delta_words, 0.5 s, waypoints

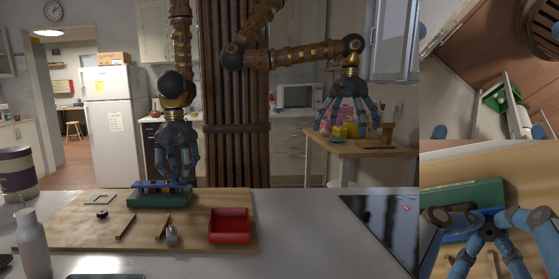R -111 285 755, 0 100 0, 51 0 -86, 25, tips 0 -22 178, 23 0 177, 0 22 178, -22 0 177. L 501 187 936, 0 100 0, -100 0 3, 195, tips 0 110 179, 110 0 179, 0 -110 179, -110 0 179. Camera 1231, -1 22 97, 100 5 0

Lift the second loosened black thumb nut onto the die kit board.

R right 1 up 1 ccw 53 close 15t500511495i486500493m500484492r514500492 L right 0 tipaway 0
